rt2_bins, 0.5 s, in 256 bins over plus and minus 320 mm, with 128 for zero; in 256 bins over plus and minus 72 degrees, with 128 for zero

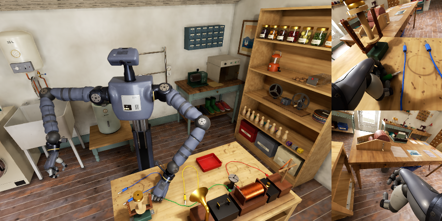R 439 -400 1002, 10 35 -93, 97 -26 0, 14, tips 17 26 106, 18 67 108, 6 44 74, -10 40 66, -21 39 60. L 497 136 846, -16 -32 -93, -90 44 0, 9, tips 17 -30 106, 18 -63 108, 7 -44 74, -10 -40 66, -21 -40 59. Base. Camera 1118 235 1798, -86 -1 -50, 2 100 -4

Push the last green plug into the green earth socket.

0 128 128 128 128 128 128 217 128 128 128 128 128 128 128 128 128 128 128 128 128 128 128 128 128 127 128 128 128 254 128 127 128 128 131 128 128 128 128 128 128 128 128 128 128 128 128 128
